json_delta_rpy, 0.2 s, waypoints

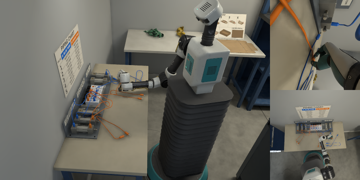R 377 -459 874, -59 -54 -60, 68 -73 -1, 2, tips 15 34 124, 16 58 126, 6 44 65, -9 41 58, -21 41 52. Base. Camera 607 956 1864, -17 -77 -61, -98 20 2

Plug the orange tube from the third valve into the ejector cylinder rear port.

{"arm": {"position": {"x": -4.2, "y": 3.2, "z": 26.2}, "grip": 0.00, "thumb": {"thumb_x": 1.1, "thumb_y": 10.8, "thumb_z": -3.2}, "index": {"index_x": 1.8, "index_y": -11.2, "index_z": -3.9}, "middle": {"middle_x": 0.0, "middle_y": 0.0, "middle_z": -2.1}, "ring": {"ring_x": -1.0, "ring_y": 0.4, "ring_z": -1.3}, "little": {"little_x": 0.2, "little_y": 0.4, "little_z": -1.4}}, "base": {"forward": 0.0, "left": 0.1, "turn_left": 0.0}}
